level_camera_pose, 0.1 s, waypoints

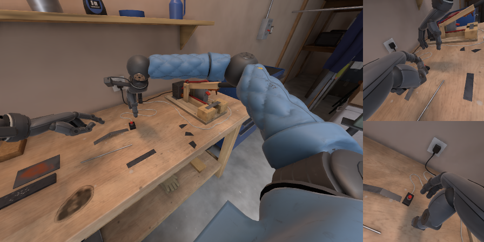R -207 281 453, -12 99 -6, -44 0 90, 59, tips 17 9 124, 27 84 125, 6 84 124, -13 40 67. L -307 285 289, 37 92 16, -11 21 -97, 0, tips 36 -77 95, 29 -110 121, 6 -40 65, -13 -37 59. Camera 1299, 0 60 80, 100 0 0
R448570363488599494456500590059t500500500i500500500m500500500r500500500 L423571322537592516489521403000t500500500i500500500m500500500r500500500

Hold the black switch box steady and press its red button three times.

done
